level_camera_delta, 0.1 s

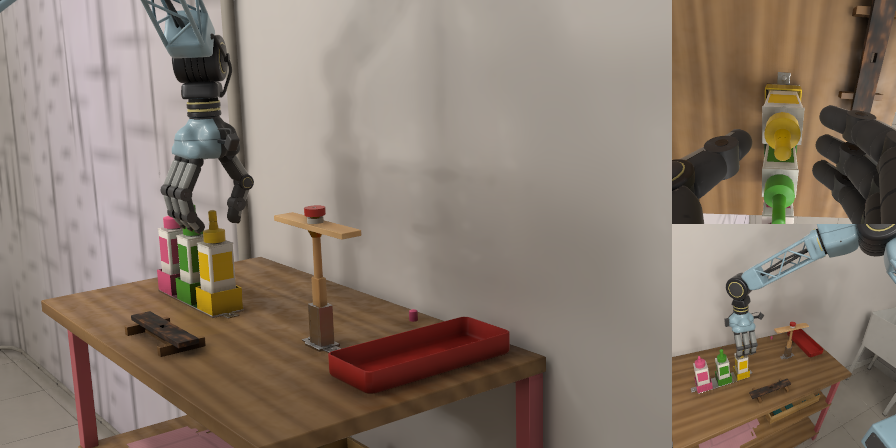R -240 335 1720, 0 100 -1, -83 -1 -55, 62, tips 0 -43 176, 30 42 178, 0 42 178, -30 42 178. Camera 516, -1 21 98, 100 5 0

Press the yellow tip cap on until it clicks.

R500527500501500500502t500498500i500501500m500501500r500501500
